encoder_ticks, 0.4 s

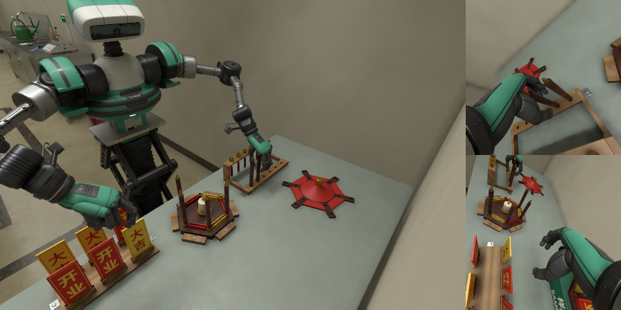R joints 69 62 -55 80 102 -74 -43, 541 -322 240, 0 1 -100, 56 83 1, 52, tips 15 13 124, 24 80 125, 6 81 125, -10 40 66, -22 39 59. L joints 70 61 -85 103 46 -55 57, 535 247 96, 0 -1 -100, -100 -2 0, 34, tips 15 -22 124, 23 -71 125, 6 -71 126, -10 -40 66, -22 -39 60. Torso joints 347. Base. Camera 1018 -415 689, -57 61 -55, 73 68 -1
2831,2748,1424,2956,3208,1202,1561,52,15,13,124,24,80,125,6,81,125,-10,40,66,-22,39,59,2849,2740,1081,3225,2571,1426,2698,34,15,-22,124,23,-71,125,6,-71,126,-10,-40,66,-22,-39,60,347,0,0,2048

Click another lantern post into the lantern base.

2831,2747,1424,2955,3208,1202,1561,52,15,13,124,24,80,125,6,81,125,-10,41,65,-21,39,59,2834,2733,1078,3213,2553,1441,2707,34,16,-21,124,23,-71,125,6,-71,126,-10,-40,66,-21,-39,60,347,0,0,2048
